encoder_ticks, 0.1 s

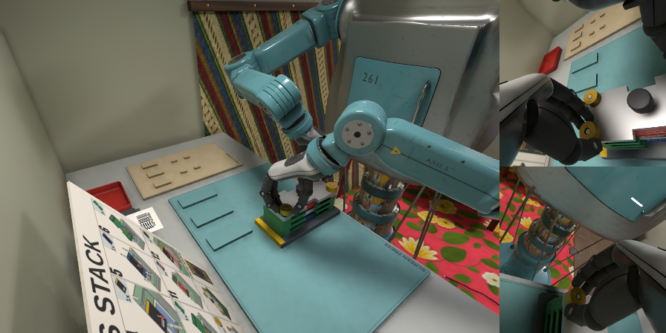R joints 68 21 -79 100 100 -86 -78, 314 -25 98, 0 1 -100, -89 45 0, 22, tips 15 29 124, 24 66 125, 7 67 125. L joints 51 27 -58 107 50 -70 4, 454 28 98, 0 1 -100, -52 86 1, 22, tips 16 -27 124, 24 -65 125, 7 -65 125. Torso joints 322. Base. Camera 752 323 443, -49 -70 -52, -82 57 0
2816,2288,1150,3186,3182,1068,1159,22,15,29,124,24,66,125,7,67,125,2632,2353,1389,3263,2620,1251,2094,22,16,-27,124,24,-65,125,7,-65,125,322,0,0,2048

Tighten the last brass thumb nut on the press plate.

2807,2309,1159,3214,3165,1099,1224,6,16,37,122,23,62,124,7,63,123,2649,2359,1380,3239,2686,1274,2009,18,15,-33,123,24,-65,124,7,-64,124,322,0,0,2048
